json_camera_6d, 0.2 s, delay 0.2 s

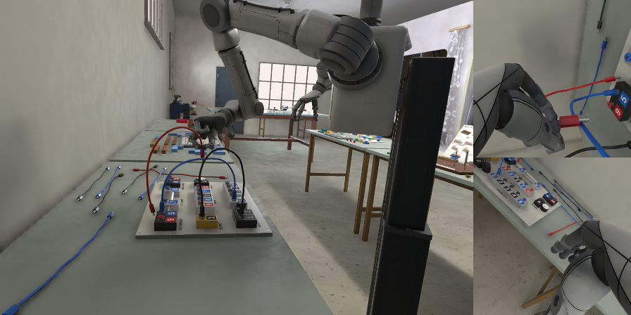R 353 -195 1558, -5 98 20, -93 3 -37, 104, tips 9 -10 133, 25 112 135, 7 113 135, -11 113 131. L -111 -33 985, -2 71 -70, 98 15 13, 0, tips 18 -42 123, 19 -58 124, 7 -49 67, -11 -46 60. Base. Camera 400, 5 -98 -20
{"right": {"position": [0.353, -0.195, 1.558], "rotation": [0.370, 0.201, -0.907, -0.928, 0.029, -0.372], "gripper": 0.104, "thumb": [0.009, -0.010, 0.133], "index": [0.025, 0.112, 0.135], "middle": [0.007, 0.113, 0.135], "ring": [-0.011, 0.113, 0.131]}, "left": {"position": [-0.111, -0.033, 0.985], "rotation": [-0.196, 0.688, 0.699, 0.981, 0.150, 0.126], "gripper": 0.000, "thumb": [0.018, -0.042, 0.123], "index": [0.019, -0.058, 0.124], "middle": [0.007, -0.049, 0.067], "ring": [-0.011, -0.046, 0.060]}, "base": [0.000, 0.000, 0.000]}

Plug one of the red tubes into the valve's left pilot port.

{"right": {"position": [0.354, -0.195, 1.559], "rotation": [0.369, 0.201, -0.907, -0.928, 0.027, -0.372], "gripper": 0.104, "thumb": [0.009, -0.010, 0.133], "index": [0.025, 0.112, 0.135], "middle": [0.007, 0.113, 0.135], "ring": [-0.011, 0.113, 0.131]}, "left": {"position": [-0.114, 0.051, 1.002], "rotation": [-0.182, 0.659, 0.730, 0.982, 0.155, 0.105], "gripper": 0.000, "thumb": [0.021, -0.068, 0.110], "index": [0.025, -0.033, 0.107], "middle": [0.007, -0.048, 0.068], "ring": [-0.011, -0.046, 0.060]}, "base": [0.000, 0.000, 0.000]}
